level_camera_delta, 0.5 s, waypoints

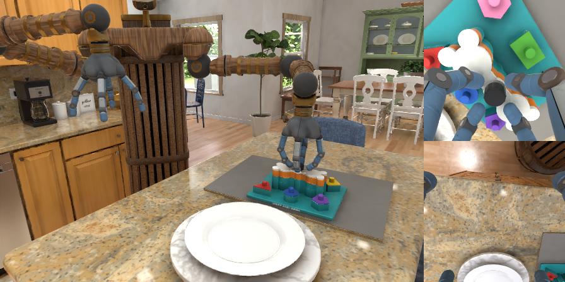R -352 190 968, 0 100 0, 98 0 20, 195, tips 0 -110 179, 109 0 179, 0 109 179, -109 0 179. L 302 409 973, 0 100 0, 45 0 89, 46, tips 0 33 179, 33 0 178, 0 -33 178, -33 0 179. Base. Camera 543, -1 31 95, 100 3 0

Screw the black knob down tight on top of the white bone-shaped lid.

R500500500500500500500m500500500r500500500 L499500500500393500500t500500500i500500500m500499500r501500500 B500500500
